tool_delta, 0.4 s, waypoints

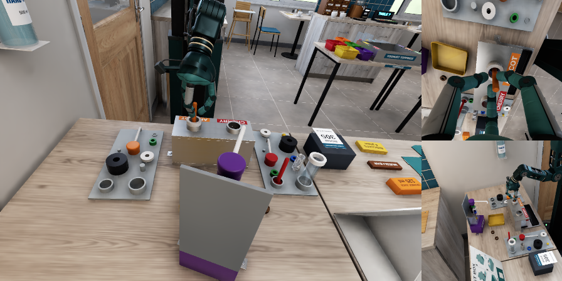R -16 319 533, 0 100 0, 33 0 94, 19, tips 0 -16 152, 16 10 152, -15 9 152. Base. Camera 505, 6 62 78, 100 -10 0

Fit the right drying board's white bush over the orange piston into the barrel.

R500500487500500500514t500489500i507504500m491505500 B500500500
